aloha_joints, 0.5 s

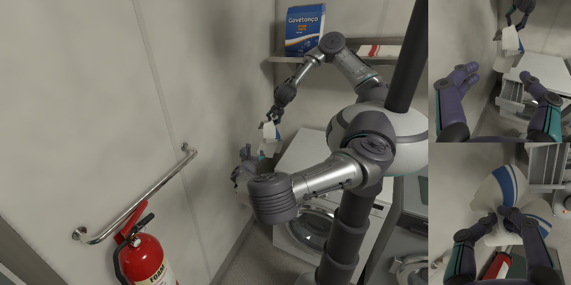R joints 133 25 37 115 -93 -56 -100, 374 -162 1305, 40 -22 -89, -92 -7 -39, 0, tips 0 -6 95, 8 3 97, -8 7 94. L joints 102 61 49 113 34 -29 -51, 341 89 1318, 28 -95 -16, -96 -28 -5, 44, tips 0 28 96, 8 -27 97, -8 -27 97. Torso joints 667. Camera 38 680 1803, 53 -65 -54, -82 -56 -13
[1.783, 1.061, 0.857, 1.966, 0.596, -0.510, -0.894, 0.53, 0.000, 0.028, 0.096, 0.008, -0.027, 0.097, -0.008, -0.027, 0.097, 2.326, 0.434, 0.653, 2.011, -1.627, -0.972, -1.750, 0.00, 0.000, -0.006, 0.095, 0.008, 0.003, 0.097, -0.008, 0.007, 0.094, 0.667]

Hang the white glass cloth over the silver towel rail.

[1.612, 1.048, 0.965, 1.993, 0.689, -0.425, -1.067, 0.55, 0.000, 0.029, 0.097, 0.008, -0.029, 0.097, -0.008, -0.029, 0.097, 2.317, 0.307, 0.761, 1.973, -1.617, -0.983, -1.655, 0.00, 0.000, 0.023, 0.068, 0.008, -0.026, 0.075, -0.008, -0.014, 0.081, 0.666]
